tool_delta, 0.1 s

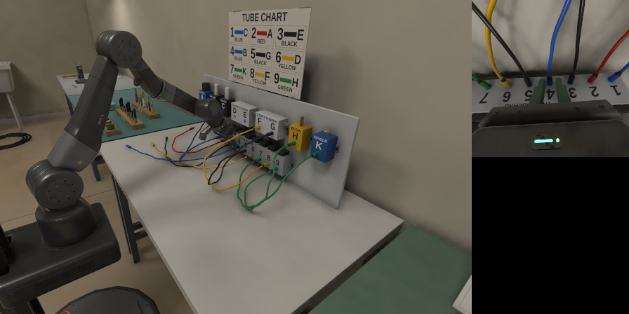R -7 475 1072, 44 83 35, -63 0 78, 22. Base. Camera 1422, 1 45 89, 100 -1 0

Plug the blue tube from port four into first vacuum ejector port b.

R511508457495500493500 B500500500
